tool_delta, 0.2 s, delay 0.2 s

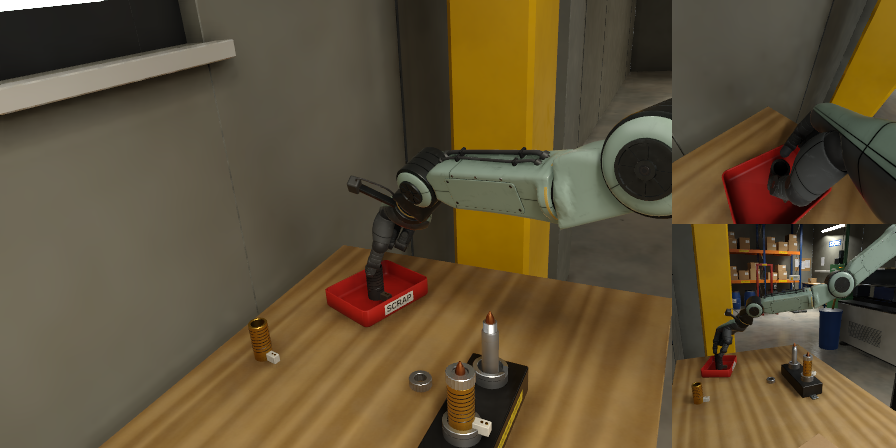R 17 471 909, -41 91 9, 21 0 98, 20, tips 20 28 148, 20 82 150, 8 54 76, -13 51 68. Base. Camera 553, -5 39 92, 99 11 0

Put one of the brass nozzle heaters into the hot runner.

R544464479501501496509t500494500i499508500m500498512r500498511 B500500500
